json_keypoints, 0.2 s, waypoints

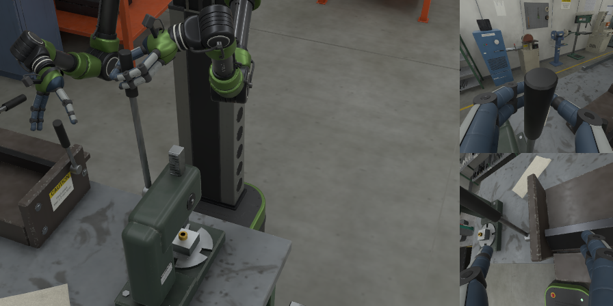R 607 -143 252, 54 35 -76, 1 -91 -41, 126, tips 0 -75 146, 12 74 147, -12 74 147. L 752 193 573, 84 -46 -29, -51 -85 -13, 18, tips 0 18 146, 12 -17 146, -12 -16 146. Camera 1718 856 1320, -71 -30 -64, -39 92 -1
{"right": {"points": [541.6, -184.8, 343.4, 606.0, -76.1, 282.0, 607.8, -209.3, 221.9], "thumb": [0.0, -74.8, 145.6], "index": [11.5, 73.6, 146.7], "middle": [-11.5, 73.6, 146.7]}, "left": {"points": [651.2, 248.0, 608.1, 742.4, 177.3, 570.2, 761.5, 209.3, 575.3], "thumb": [0.0, 18.0, 145.5], "index": [11.5, -17.0, 146.5], "middle": [-11.5, -16.5, 146.5]}}

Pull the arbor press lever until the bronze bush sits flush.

{"right": {"points": [541.4, -185.3, 343.7, 606.0, -76.6, 282.4, 607.8, -209.8, 222.3]}, "left": {"points": [635.4, 246.7, 608.1, 729.1, 180.1, 570.9, 743.3, 203.8, 574.7], "thumb": [0.0, 13.0, 145.5], "index": [11.5, -12.0, 146.5], "middle": [-11.5, -11.5, 146.4]}}
